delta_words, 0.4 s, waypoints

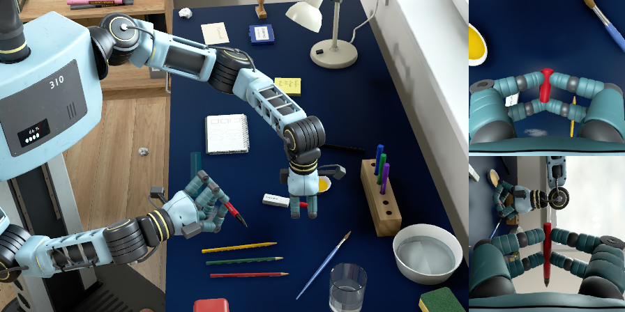R -50 919 935, 83 3 55, 3 -100 0, 3, tips 19 -9 107, 19 11 108, -19 10 108, -19 -10 108. L 110 1107 1065, 0 100 -1, 0 -1 -100, 4, tips 19 10 107, 19 -10 108, -19 -5 105, -19 5 104. Camera 1150, -3 66 75, 100 4 0

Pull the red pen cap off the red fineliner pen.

R left 11 up 17 near 8 tipaway 13 ccw 1 tipleft 4 close 3t500513490i500480481m500480480r500520481 L right 1 down 46 away 3 tipaway 2 ccw 1 close 4t500493497i500517480m500509491r500491494
